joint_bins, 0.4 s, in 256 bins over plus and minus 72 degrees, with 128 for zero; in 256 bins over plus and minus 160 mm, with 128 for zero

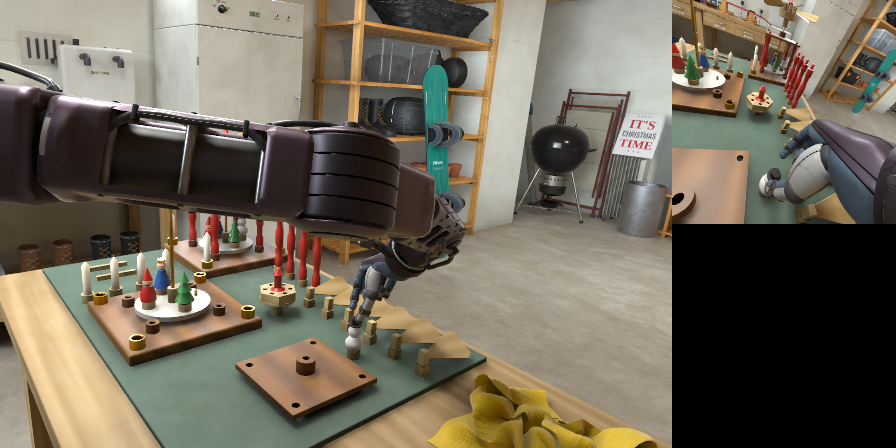R joints 82 73 -103 69 139 -54 -49, 479 -387 91, -17 30 -94, 87 50 0, 19, tips 12 17 105, 13 62 106, 5 36 62, -8 34 55, -18 33 50. Torso joints 617. Base. Camera -209 -584 422, 91 32 -26, 34 -94 6

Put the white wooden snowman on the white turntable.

119 125 130 123 133 132 121 61 128 128 128 128 128 128 128 128 128 128 128 128 128 128 128 128 128 128 128
